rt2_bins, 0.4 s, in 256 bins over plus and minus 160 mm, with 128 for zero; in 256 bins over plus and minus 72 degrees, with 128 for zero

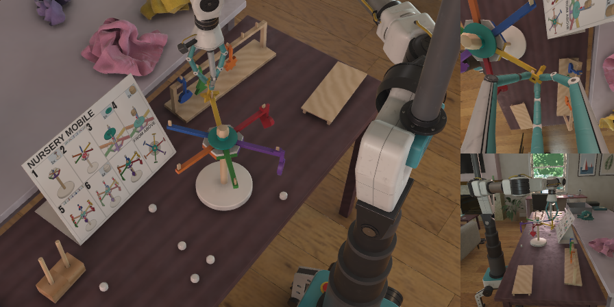R 559 -142 277, -1 1 -100, 67 -74 -1, 14, tips 0 -21 199, 8 5 199, -8 5 199. Base. Camera -123 904 1574, 31 -52 -79, -86 -50 -1

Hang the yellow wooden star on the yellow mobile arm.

0 125 130 109 129 129 130 255 128 128 128 128 128 128 128 128 128 128 128 128
